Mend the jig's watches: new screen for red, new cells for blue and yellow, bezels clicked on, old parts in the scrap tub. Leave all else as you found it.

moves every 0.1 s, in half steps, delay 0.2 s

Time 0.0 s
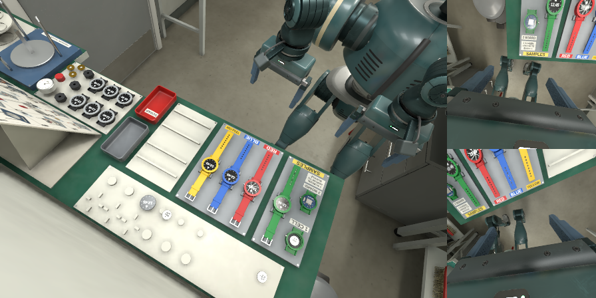C562 R540616351500600499420501560110e528545423 L590616313501600500421501561110e652574272

hold
B502498501
B506493504
B511486509
B516479513
B520473516
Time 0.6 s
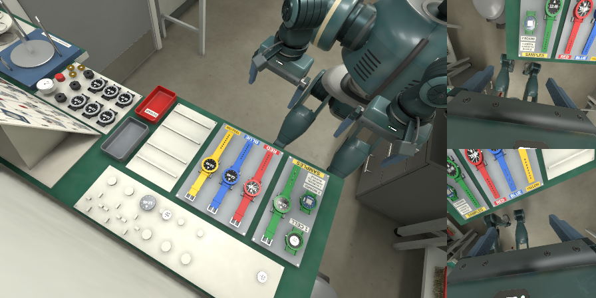C562 R538616350500600499420500560110e526545423 L589616313501600500420500560110e651574272

B522470518
B524468519
B525468519
B524470518
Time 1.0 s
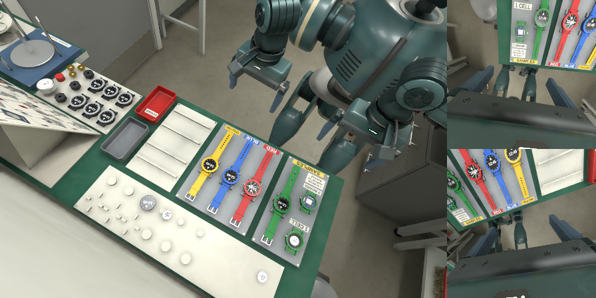C562 R525616345500600500417501555110e510545417 L577616310501600500417501556110e642574273

B521473517
B517478514
B512483510
B507490506
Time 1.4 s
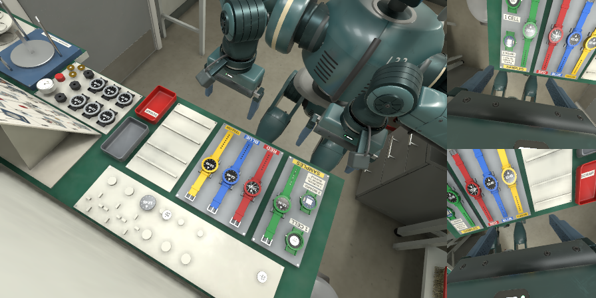C562 R511617338501600500414501551110e492545410 L565616307501600500414501552110e632574273

hold
hold
hold
hold
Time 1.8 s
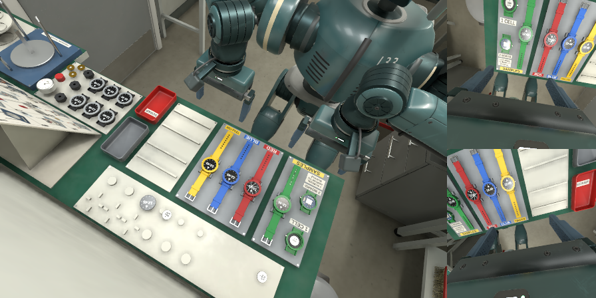C562 R507616337500600500413501550110e485545407 L562616306501600500414501550110e628574273

hold
hold
R500500500500500500460 L519500492
R500500500500500500460 L538500479
R500500500500500500460 L557500469
